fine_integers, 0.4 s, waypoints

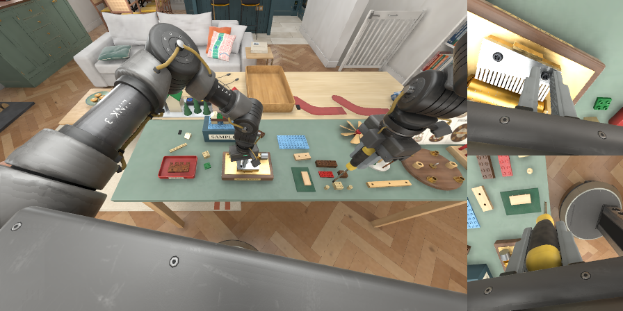R 432 -300 296, 0 0 -100, -96 -29 0, 29. L 492 42 77, -3 4 -100, -39 92 5, 15. Base. Head 10 54. Camera 122 13 667, 57 10 -81, 17 -98 0
43166,-29971,29604,-25188,18712,-8,2879,49202,4250,7657,6191,-30610,-721,1490,0,0,0,1747,9495

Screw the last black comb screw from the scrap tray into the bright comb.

43165,-29957,29625,-25186,18712,-6,5,49191,4205,8228,6457,-30548,-726,2550,0,0,4,1719,9490
